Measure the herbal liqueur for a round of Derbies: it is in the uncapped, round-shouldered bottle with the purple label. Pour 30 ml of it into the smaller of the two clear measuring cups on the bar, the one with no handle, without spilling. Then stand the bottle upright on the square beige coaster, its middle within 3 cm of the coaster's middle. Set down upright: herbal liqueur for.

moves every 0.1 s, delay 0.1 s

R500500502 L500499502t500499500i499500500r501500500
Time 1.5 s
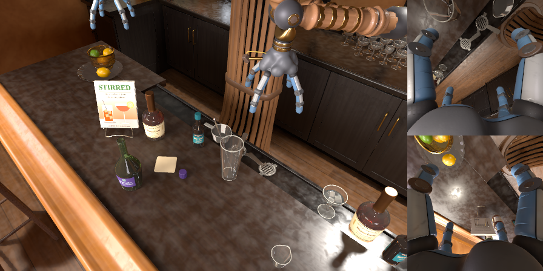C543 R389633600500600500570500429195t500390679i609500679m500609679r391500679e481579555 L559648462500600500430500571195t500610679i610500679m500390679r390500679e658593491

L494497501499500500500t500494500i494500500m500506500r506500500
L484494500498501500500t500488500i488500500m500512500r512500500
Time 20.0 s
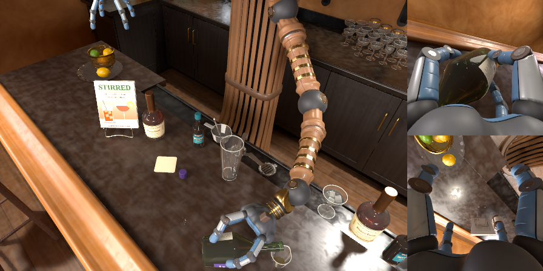C543 R389633600500600500570500429195t500390679i609500679m500609679r391500679e480579555 L513706347419534452452415521089t500552678i554499678m498444678r445499678e606668480

hold
hold
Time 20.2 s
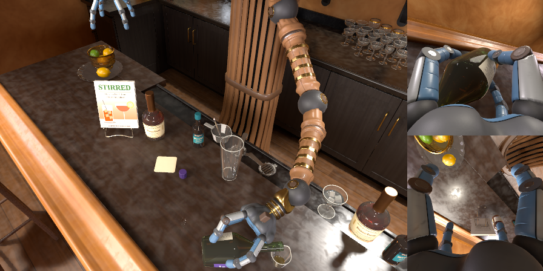C543 R389633600500600500570500429195t500390679i609500679m500609679r391500679e480579555 L512706347419534452452415521089t500552678i554499678m498444678r445499678e606668480

hold
L501495503500500500500
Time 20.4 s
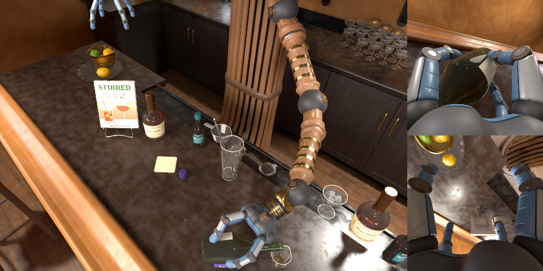C543 R389633600500600500570500429195t500390679i609500679m500609679r391500679e480579555 L513706347419534452452415521089t500552678i554499678m498444678r445499678e606668480

hold
L500495503500500501500
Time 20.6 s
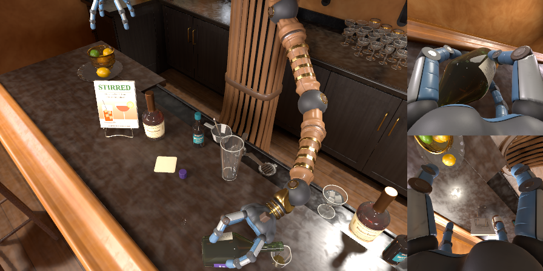C543 R389633600500600500570500429195t500390679i609500679m500609679r391500679e480579555 L513706347419534452452415521089t500552678i554499678m498444678r445499678e606668480

L500495503
hold
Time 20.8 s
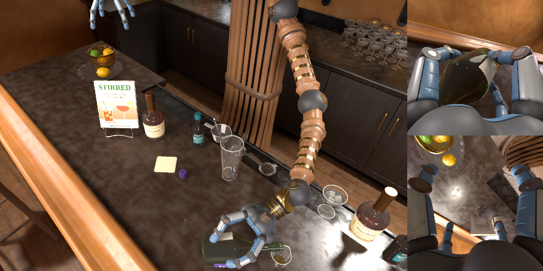C543 R389633600500600500570500429195t500390679i609500679m500609679r391500679e480579555 L513706347419533452453414521089t500552678i554499678m498444678r445499678e606668480

hold
hold
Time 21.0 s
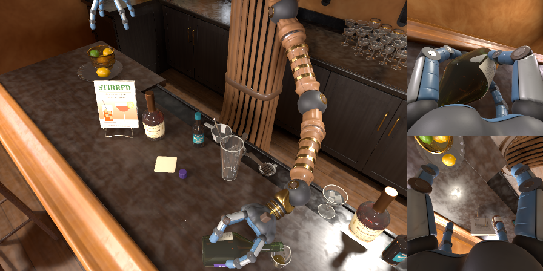C543 R389633600500600500570500429195t500390679i609500679m500609679r391500679e480579555 L512706347418533452453414521089t500552678i554499678m498444678r445499678e606669480

hold
hold
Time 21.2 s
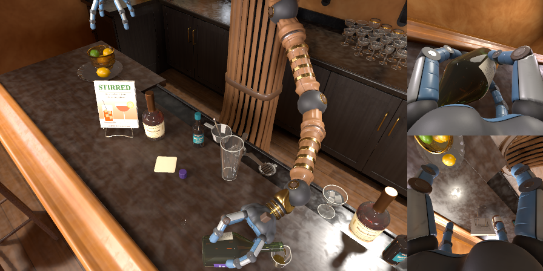C543 R389633600500600500570500429195t500390679i609500679m500609679r391500679e480579555 L512706347418533452453414521089t500552678i554499678m498444678r445499678e606669480

hold
hold
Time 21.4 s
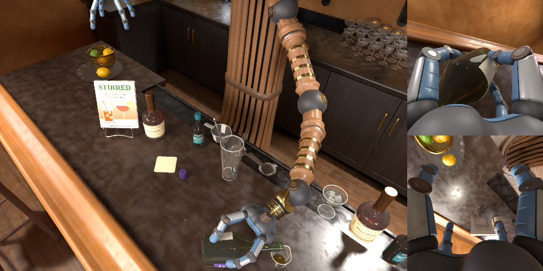C543 R389633600500600500570500429195t500390679i609500679m500609679r391500679e480579555 L512706347418533452453414521089t500552678i554499678m498444678r445499678e606669480

hold
hold
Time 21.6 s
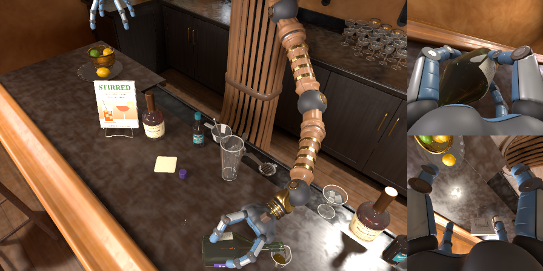C543 R389633600500600500570500429195t500390679i609500679m500609679r391500679e480579555 L512706347418533452453414521089t500552678i554499678m498444678r445499678e606669480

L501495503
L501495503499500500500
